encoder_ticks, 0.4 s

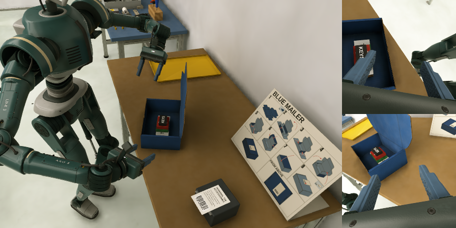R joints 42 66 -48 80 -37 66 -88, 503 -302 1045, 26 89 -36, 96 -28 1, 65. L joints 56 53 -54 119 -75 71 -40, 375 87 1087, -9 -70 -70, -99 13 0, 75. Torso joints 478. Base. Camera 740 -879 1763, -19 73 -66, 96 28 4
2525,2804,1504,2956,1625,2796,1052,65,2690,2653,1439,3401,1197,2857,1587,75,478,0,0,2048

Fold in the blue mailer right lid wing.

2525,2804,1504,2956,1625,2795,1053,65,2690,2653,1439,3401,1198,2857,1587,75,478,31,-59,2158
